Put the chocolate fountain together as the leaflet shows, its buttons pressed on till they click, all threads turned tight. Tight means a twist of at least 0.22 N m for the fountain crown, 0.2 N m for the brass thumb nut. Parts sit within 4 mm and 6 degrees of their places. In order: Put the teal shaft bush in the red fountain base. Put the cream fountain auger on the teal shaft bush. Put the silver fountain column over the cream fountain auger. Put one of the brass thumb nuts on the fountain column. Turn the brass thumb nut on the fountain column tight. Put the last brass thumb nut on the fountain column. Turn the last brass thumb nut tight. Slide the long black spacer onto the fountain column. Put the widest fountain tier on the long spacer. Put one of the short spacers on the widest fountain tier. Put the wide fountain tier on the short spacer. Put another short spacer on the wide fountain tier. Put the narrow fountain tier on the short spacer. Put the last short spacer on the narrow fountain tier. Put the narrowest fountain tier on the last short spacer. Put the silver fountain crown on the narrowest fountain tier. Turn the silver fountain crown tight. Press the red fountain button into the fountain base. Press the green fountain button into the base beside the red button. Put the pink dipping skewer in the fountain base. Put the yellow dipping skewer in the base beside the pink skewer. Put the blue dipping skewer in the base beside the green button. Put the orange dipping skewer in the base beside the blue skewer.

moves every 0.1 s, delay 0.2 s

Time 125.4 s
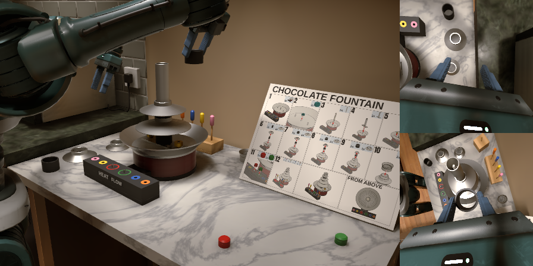C518 R492525510464587534570500572049e498491418 L414566569466591476443500582070e359511569

R459500524e489493519
R470508517501501501500
R483512510
R493509504
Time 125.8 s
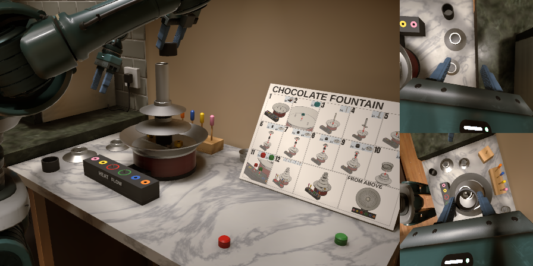C518 R475525521465587534569500572049e494487427 L414566569466591475443500582070e359511569

hold
hold
hold
R500502500500500500508
R500505500
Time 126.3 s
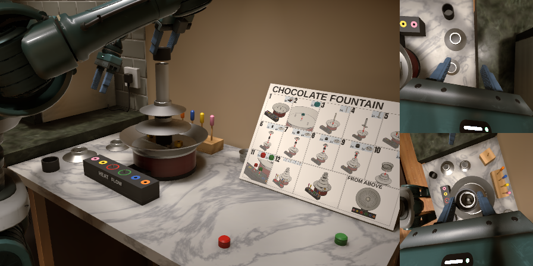C518 R473527522464587535570500572049e494488427 L414566569466591475443500582070e359511569

R500506500
R500507500
R500510500
R500514500
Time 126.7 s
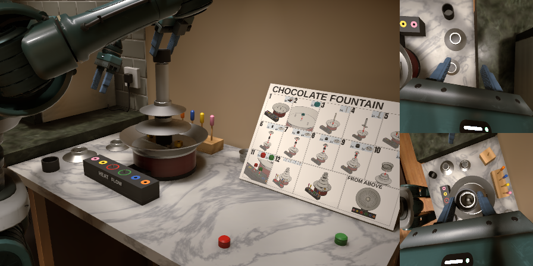C518 R473529522464587535570500572050e494489427 L414566569466591475443500582070e359511569

R500522500501500501500
R500530500502500502500
R501537500503500503500
R500538500504500504500
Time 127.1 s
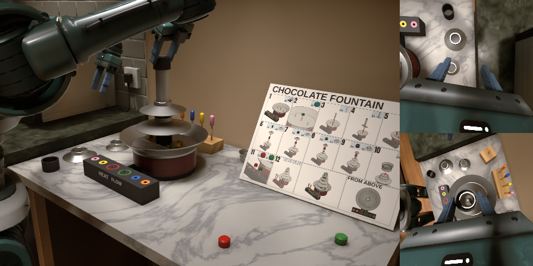C518 R472537522463586536570500572050e497494426 L414566569466591475443500582070e359511569

R500533500503500504500
R500526500502500502500e504513497
R499520500502500501500e502507499
R500515500e502508498
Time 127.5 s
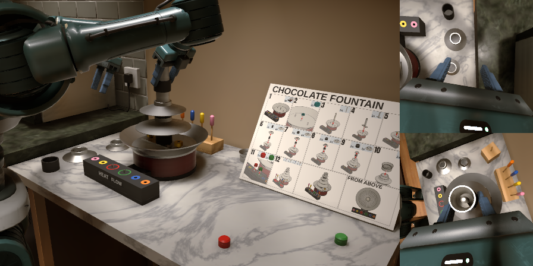C518 R473551522459582539570500572050e500502425 L414566569466591475443500582070e359511569

R500508500e501506500
Re500501500
hold
hold
